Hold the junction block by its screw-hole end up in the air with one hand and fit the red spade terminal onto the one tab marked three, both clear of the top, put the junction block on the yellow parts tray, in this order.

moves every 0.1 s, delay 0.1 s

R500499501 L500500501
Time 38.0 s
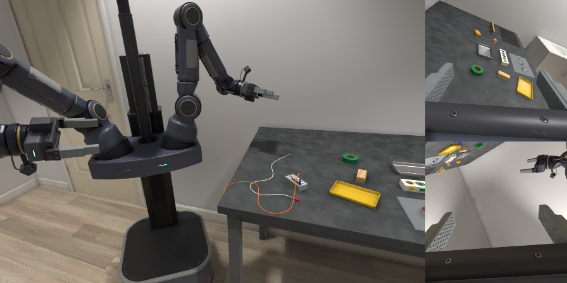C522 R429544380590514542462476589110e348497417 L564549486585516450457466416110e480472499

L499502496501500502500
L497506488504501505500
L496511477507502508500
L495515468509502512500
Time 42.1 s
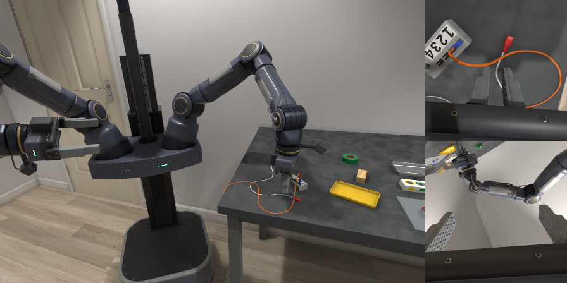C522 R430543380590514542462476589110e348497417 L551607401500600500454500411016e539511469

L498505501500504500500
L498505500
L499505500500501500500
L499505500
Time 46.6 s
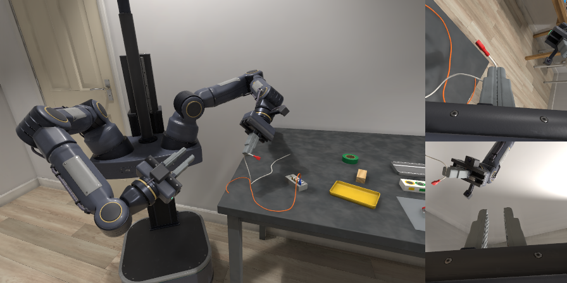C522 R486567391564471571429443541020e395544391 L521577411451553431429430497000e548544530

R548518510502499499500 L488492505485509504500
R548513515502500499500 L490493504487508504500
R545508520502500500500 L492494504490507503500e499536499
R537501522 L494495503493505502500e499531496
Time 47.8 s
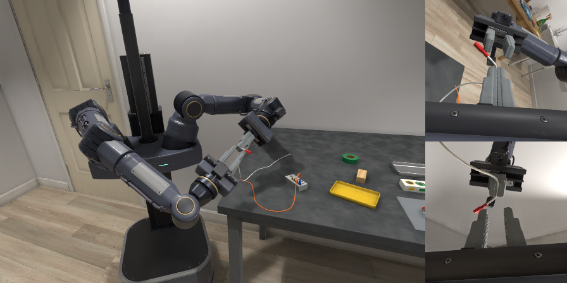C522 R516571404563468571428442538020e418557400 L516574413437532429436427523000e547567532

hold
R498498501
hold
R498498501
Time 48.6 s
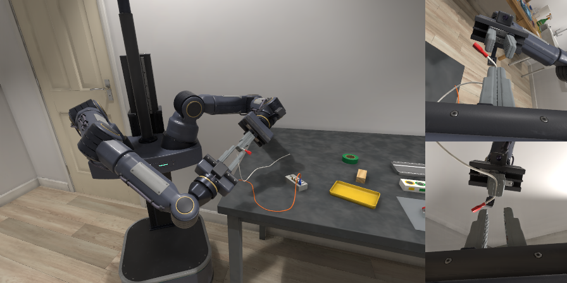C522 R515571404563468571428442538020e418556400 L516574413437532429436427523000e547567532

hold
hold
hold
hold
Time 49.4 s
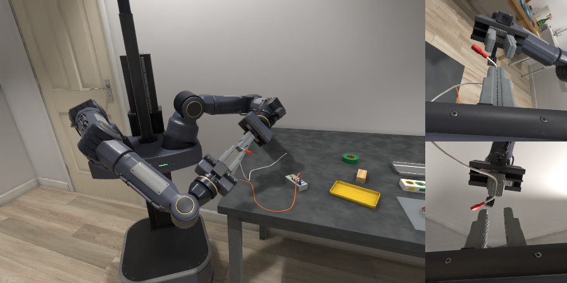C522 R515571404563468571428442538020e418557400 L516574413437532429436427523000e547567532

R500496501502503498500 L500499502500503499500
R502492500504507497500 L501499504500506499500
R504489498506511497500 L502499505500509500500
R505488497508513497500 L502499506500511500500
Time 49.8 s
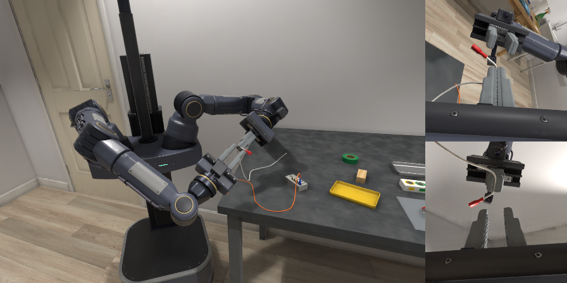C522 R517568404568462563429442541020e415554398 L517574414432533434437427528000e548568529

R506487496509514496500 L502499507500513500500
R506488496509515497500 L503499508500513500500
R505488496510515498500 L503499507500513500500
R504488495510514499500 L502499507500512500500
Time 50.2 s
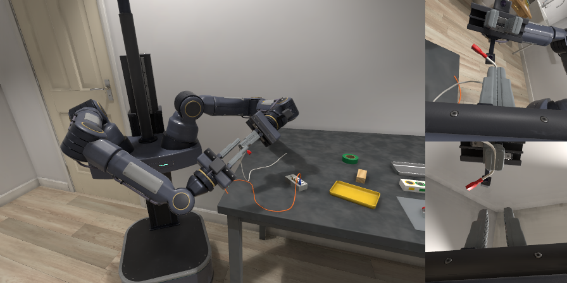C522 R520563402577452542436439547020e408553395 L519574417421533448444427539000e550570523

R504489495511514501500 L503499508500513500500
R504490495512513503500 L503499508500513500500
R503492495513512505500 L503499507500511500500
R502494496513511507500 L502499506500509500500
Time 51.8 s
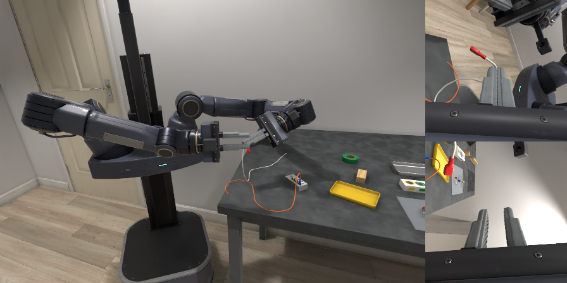C522 R523561399600506492507401512020e393528394 L522574421410533470456427552000e553569513

R496504506508494515500
R495503506507494515500
R495504507507493515500
R495503508507492514500e497505498
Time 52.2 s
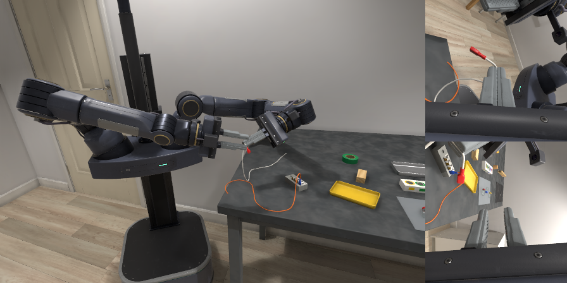C522 R522563401596528503528404503020e391523396 L522574421410533470456427552000e553569513

R494504508508492514500e497516494
R493503508508491514500e499519493
R492502508508490513500
R491501510508489512500
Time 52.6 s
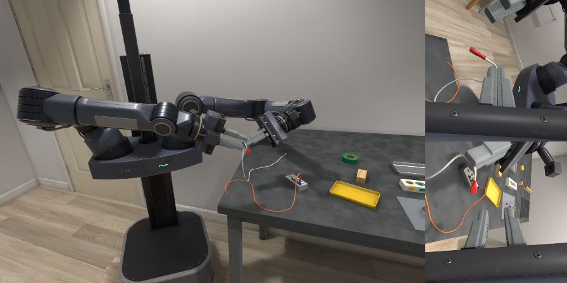C522 R519565404587545519546411497020e390529394 L522574421410533470456427552000e553569513

R491501511508488511500e509517497
R493501512508488510500e513521497
R497505513507490509500e515519499
R501508515506492507500e517512502
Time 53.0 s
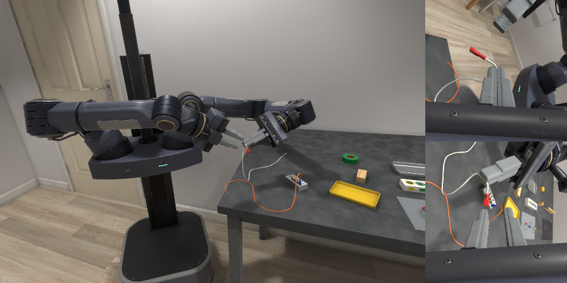C522 R517566409575554538559420496020e395536393 L522574421410533470456427552000e553569513

R504509514503496504500e515506503
R506507510
R504504505
hold
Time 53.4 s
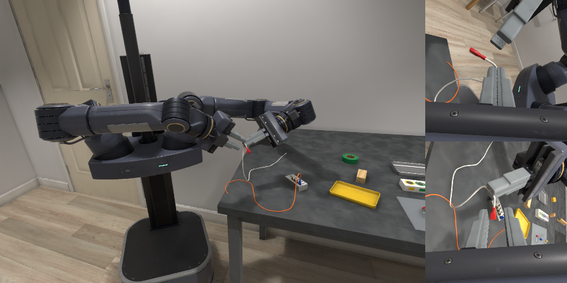C522 R520570413572555542562422496020e399538393 L522574421410533470456427552000e553570513

hold
hold
R498499500500499500500
R499499501
R500501502503500502500
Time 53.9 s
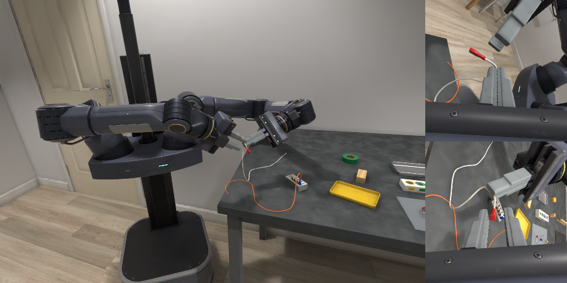C522 R519570413572555543562422496020e399538394 L522574421410533470456427552000e553570513

R501502502506500504500e508510501
R502503502509500505500
R503504503510500506500
R504504504510501506500e514512503
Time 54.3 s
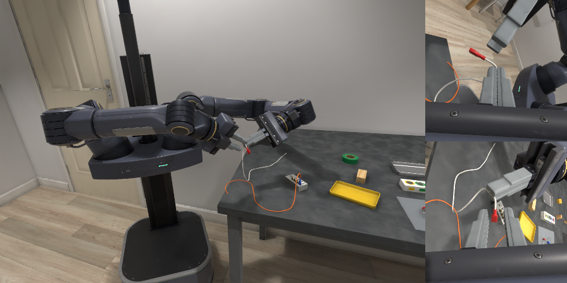C522 R521571413568555549568428487020e403542394 L522574421410533470456427552000e553570513

R505505505509500505500e514515504
R504505505505500503500e511513503
R504504505e508511502
R502501504500500500500
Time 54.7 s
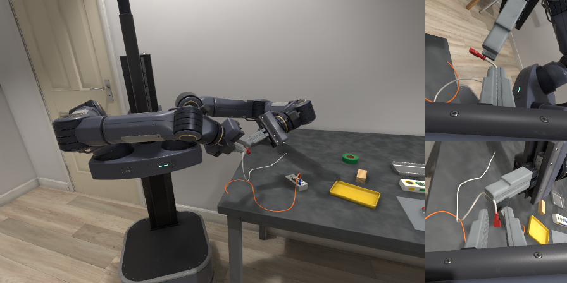C522 R523573415565554553571432481020e407547395 L522574421410533470456427552000e553569513

R500501502
hold
R500499501500500500480
hold
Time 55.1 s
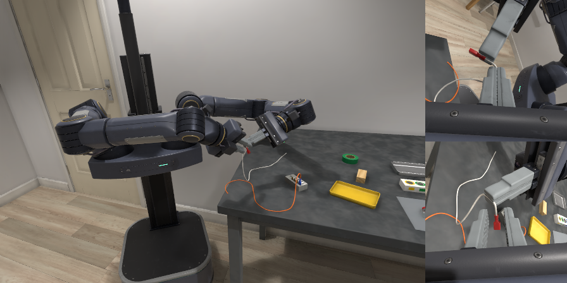C522 R524574415565554554571432481020e408548395 L522574421410533470456427552000e553569513

hold
R498499501
hold
hold
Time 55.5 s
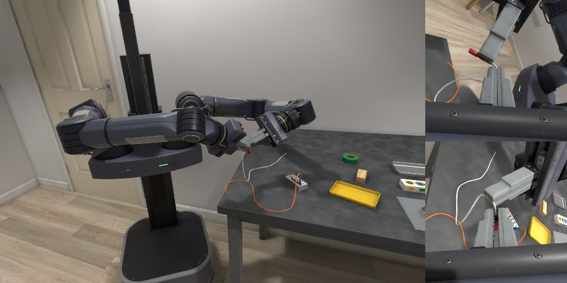C522 R524574415565554554571433481004e408548395 L522574421410533470456427552000e553569513

hold
hold
L499499501500500500516
hold
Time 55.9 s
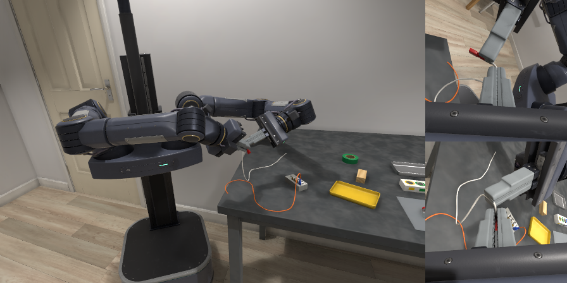C522 R524574415565554554571433481004e408548395 L522574421410533470456427552000e553569513

hold
hold
hold
hold
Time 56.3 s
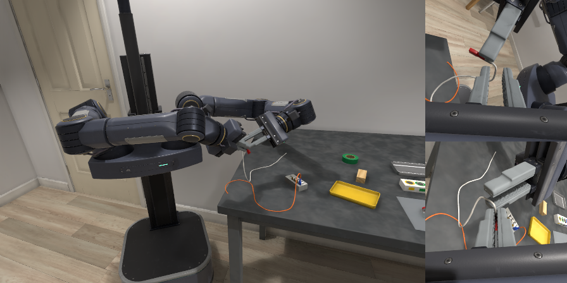C522 R524574415565554554571433481004e408548395 L522574421410532470456427552016e553569513

L504498503
L513496508
R495496497501501500500 L522495511500498497500
R489490492502502501500 L528497511502494492500
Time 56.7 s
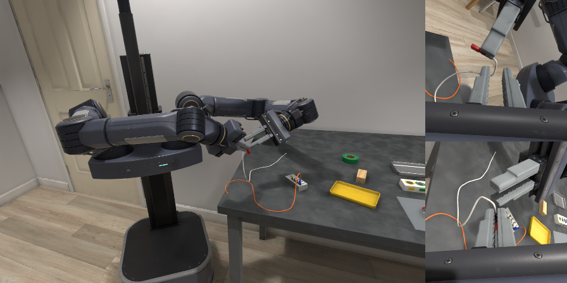C522 R523573415565554554571433480004e407548395 L527573423411534469454428552016e553568514

R486486488505504502500 L523501506503490488500
R489487489510506504500 L513505500503489486500
R495490492514508506500 L506508496504489486500
R499493494515510506500e498508499 L504508495504488486500
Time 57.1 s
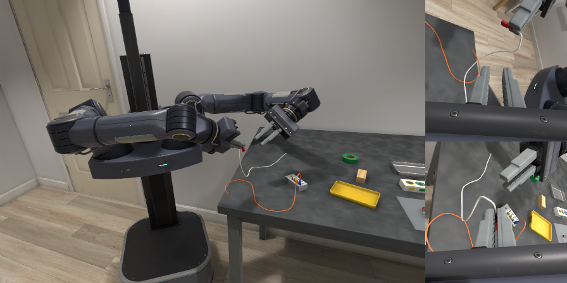C522 R519568410567550555573440466004e403547394 L534575424424551459435436540016e552560520

R500494496515510506500e498510499 L504508496503487486500
R500495496515510506500e500511498 L505508497503487485500
R500493496514509506500e500510499 L507507498503488486500e494480514
R501495496515510506500e499509499 L508507499502487486500
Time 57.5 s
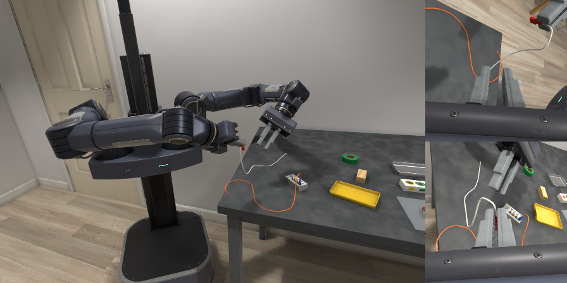C522 R520566408570544555571457444004e403551393 L537578422445567450417450524016e550552527

R501496496515510506500e498506499 L509507500501487487540
R500493496515510506500e499501498 L510505501500486487540
R500494496514509506500e498503499 L512506503499486487540e489482517
R501495496514509506500e499507499 L514505505499486487540e488485517
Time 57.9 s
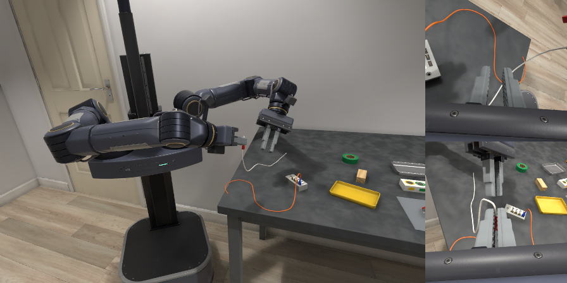C522 R520564406574539554565477427004e401552392 L542582422470575441406467506016e546544534

R501496496515510507500e498508499 L516505506498485488540e487485515
R500493496515510506500 L517503508497485488529
R500494496515510506500 L517504510497485488500
R500495495514509506500 L518503510496486488500
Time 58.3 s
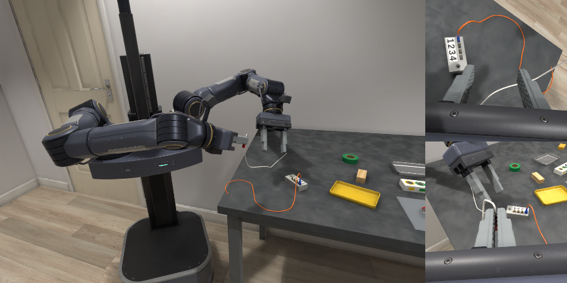C522 R521563404579534551554501416004e399554392 L549584425497576435402483486056e540536541

R501495496513508506500e499505499 L519507508496485488500
R500496497511507505500e499507499 L520514506496485488500
R500497498509506503500 L517520501497488490500
R500497498505504502500 L512525496498493494500
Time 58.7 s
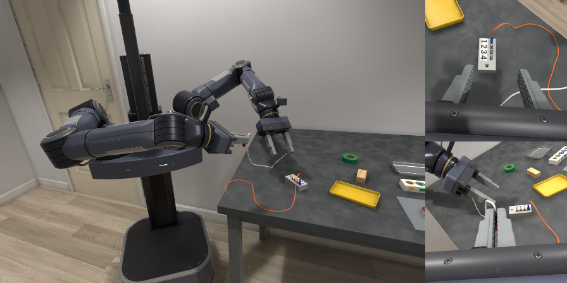C522 R522561402582531548544520412004e399556391 L558591427523571433406499466058e536528542

R499498499503502501500 L507525493498496497500
R499499500 L504519494
L502510497
R499499501500500500500
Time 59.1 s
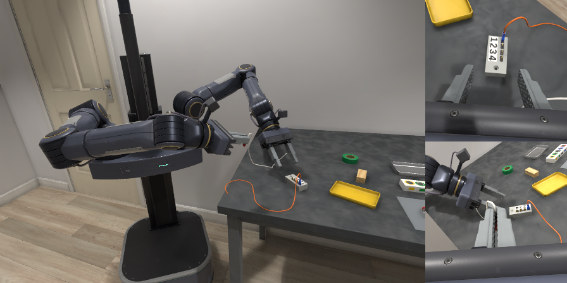C522 R522561402582531548543521412004e398555391 L560598424526569433407499464058e540534539

hold
hold
hold
L500504496500500500486
L502509492
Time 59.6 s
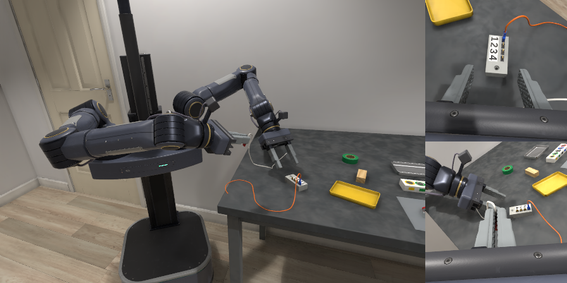C522 R522561402582531548543522412004e398555391 L560599424526569433407499464058e541535538

R499499500 L504515486500501500500
L506517484
L505516485e513522484
L504511489e509518489
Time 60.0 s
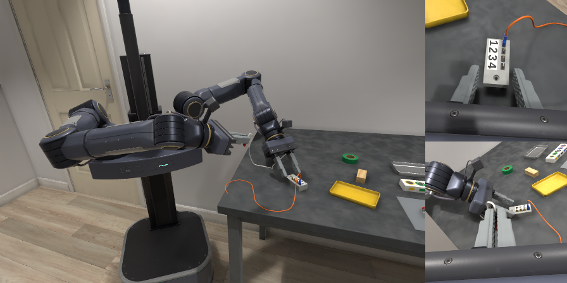C522 R522561402582531548543522412004e398555391 L563606417525569433406499465044e546543532

L502506493
L501503496
hold
hold
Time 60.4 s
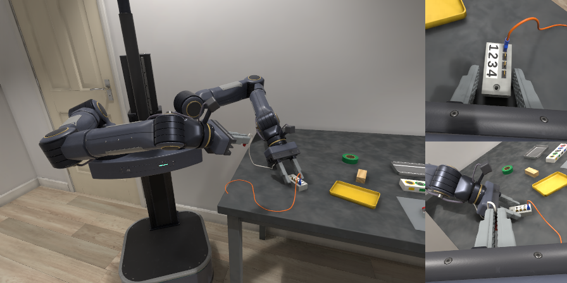C522 R522561402582531548543522412004e398555391 L564608415525569433407499464044e548546530

L498499501500500499460
L498499501500500499460
L499499501500500500460
L500499501500500500463
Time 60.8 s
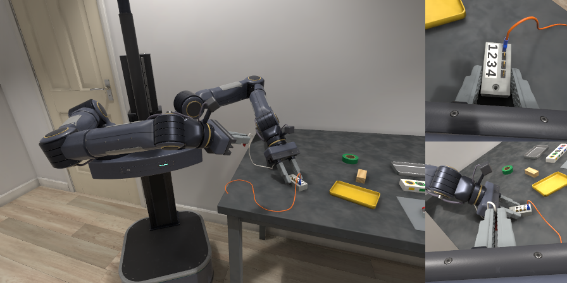C522 R522561402582531548543522412004e398555391 L563608415525569433406500465035e548546530

hold
hold
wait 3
L498488500
L497477501500500501500
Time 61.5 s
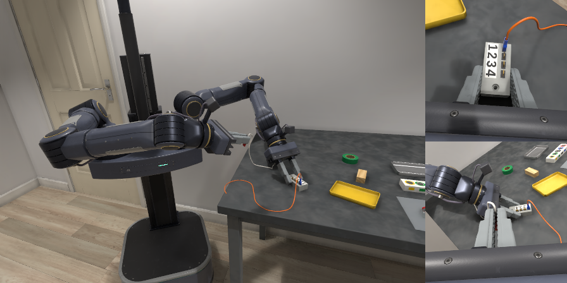C522 R522561402582531548543522412004e398555391 L563607415526569433407500464034e548545530

R498499501 L490464501500499504500e493467500
L482460502500498508500e490465501
L472466503501497512500e491472501
L466478504501496515500
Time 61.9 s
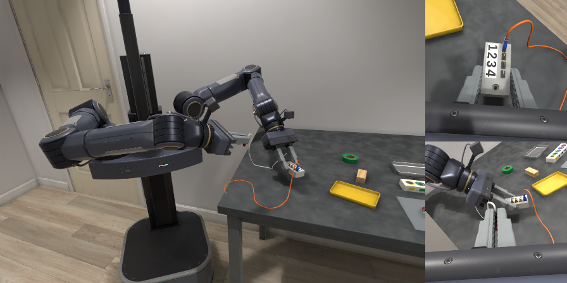C522 R522561402582531548543522412004e398555391 L557592416520572434408490462034e544531531

L464485504501496517500
R500500501 L463486503501496517500
R506502505 L467488503501497514500
R513505510 L475491503500497511500
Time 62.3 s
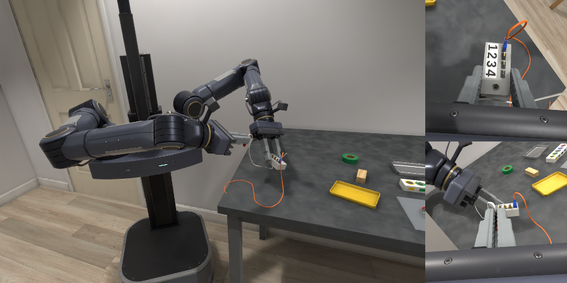C522 R523561402582531548543522412004e399555392 L542587417507577436415471456034e542526532

R522510515 L483493502500498508500
R527512518 L488495501500499505500
R524511516499499500500 L493497500500500503500
R518508513
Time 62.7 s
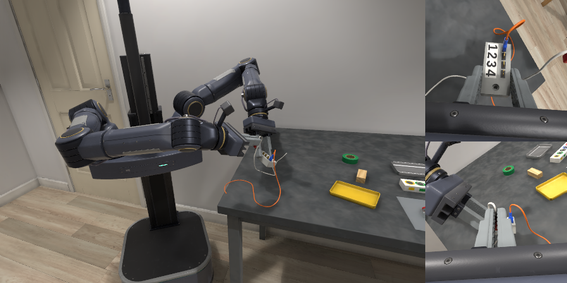C522 R533566409581532549544521413004e409557395 L537585418501577436419463454034e541526532

R508504507500500500500
R502500503
hold
hold
R502502503
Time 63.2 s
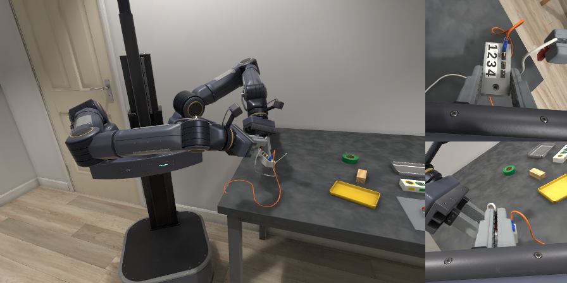C522 R536567410581532549544521413004e411557397 L537585418501577436419463454034e542526532

R507505506499499501500
R511509510
R512510511
R508510508499500500500
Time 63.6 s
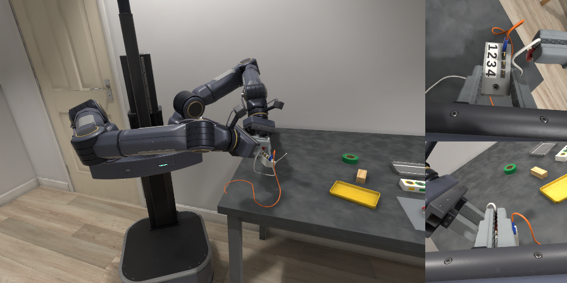C522 R540571413580533549544521413004e416559399 L537585418501577436419463454034e542526532

R504508506
R500504503
R499501502
hold
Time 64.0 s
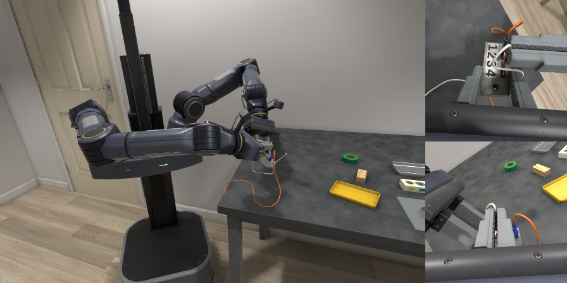C522 R542574415580534549544521413004e417560400 L537585418501577436419463454034e542526532

hold
R499500501
R500501501499499500500
R499502500
hold
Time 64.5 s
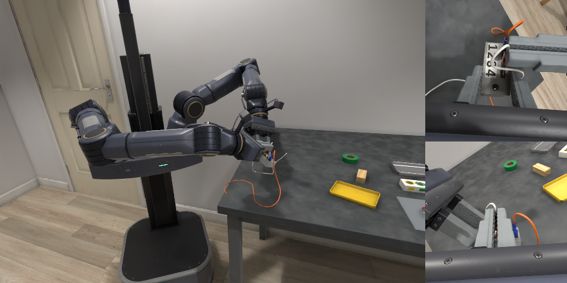C522 R542574415580534549545520413004e418560400 L537585418501577436419463454034e542526532

R498501501
R498501501
R497502501
R497503501
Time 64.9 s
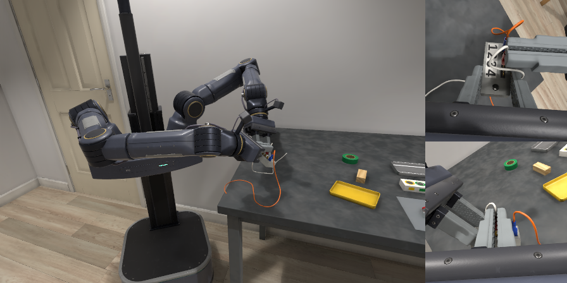C522 R541575415580534550545520413004e417560400 L537585418501577437419463454034e542526532

R497504501
R497504501500500500500
L499497501
hold
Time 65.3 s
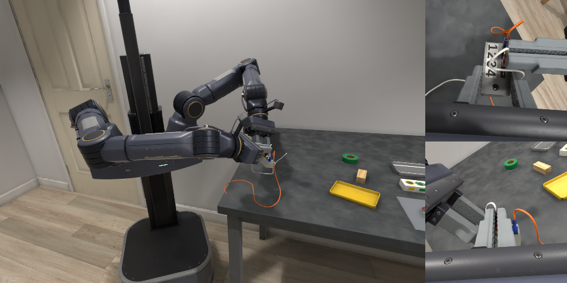C522 R541576415580533550545520413004e417561400 L537586418500578437419463454034e542526532

hold
R497505501
R495509501
R494511501498499500500
R494511502494497499500
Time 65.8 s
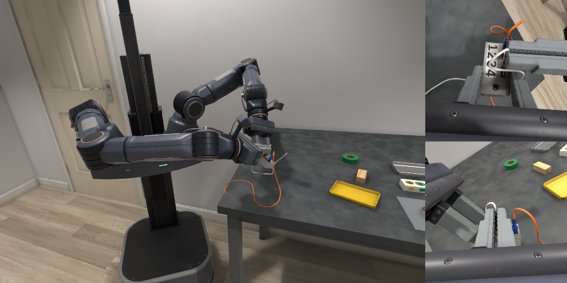C522 R540577415581532549546519413004e415563399 L537586418500578438419464454034e542526532

R495510501497499501500
R496509499505503506500
R497509499505502506500
R496508501495497501500
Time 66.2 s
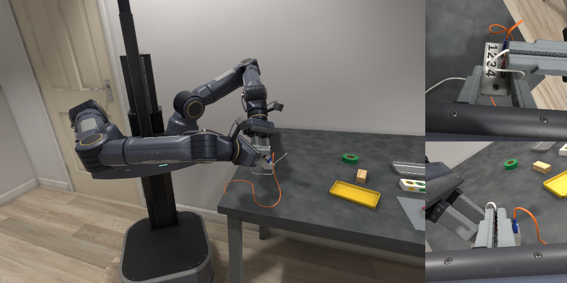C522 R540578415581531549544523413004e415564399 L536587418500579438419464454034e542526531

R496508502493497500500
R496509500502501505500
hold
R496509501495498500500
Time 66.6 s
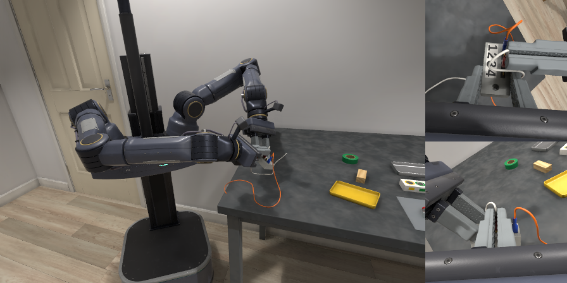C522 R540578415581531550544523413004e415564399 L536587418499579438419464454034e542526531

R496508502493497499500
R496509500502501505500
R496509499504502506500
R496509501494498500500
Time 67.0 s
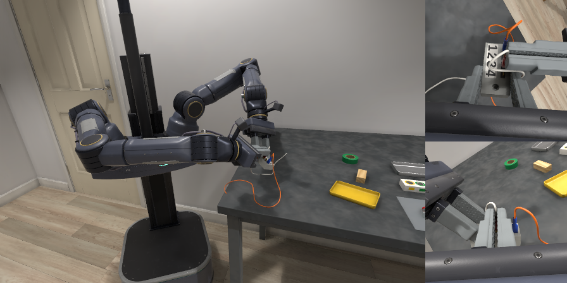C522 R540578415581531549544523413004e415564399 L536587418499579438419464454034e542526531

R496508502493497500500
R496509500502501505500
R496509499504501506500
R495509501495497500500
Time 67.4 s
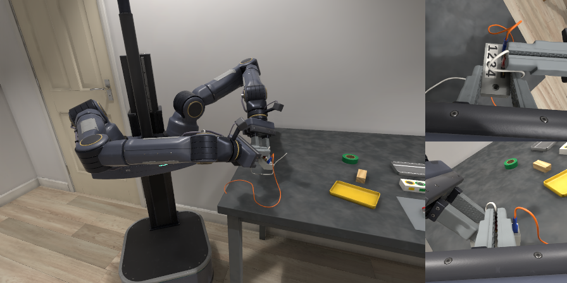C522 R540578415581531550544523413004e415564399 L536587418499579438419464454034e542526531

R496508502493497500500
R496509500502501505500
R496509500503502506500
R496509501494498500500
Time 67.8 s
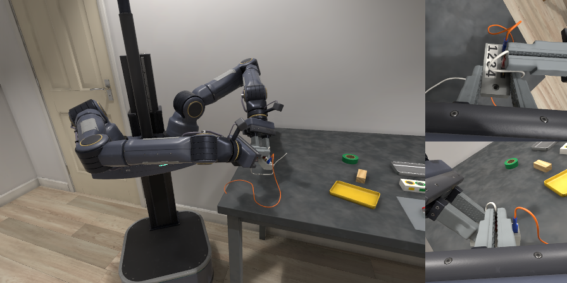C522 R540578415581531549544522413004e415564399 L536587418499579438419464454034e542526531

R496509502493497500500
R496509500502501505500
hold
R495509501495497500500
